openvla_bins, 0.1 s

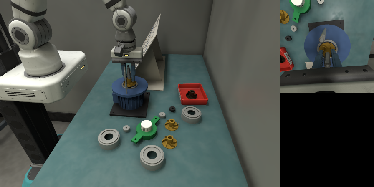R -43 -63 716, 4 82 57, -99 -5 13, 22. Base. Camera 491, -3 -82 -57

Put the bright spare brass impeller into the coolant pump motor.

128 128 129 128 128 128 0 128 128 128
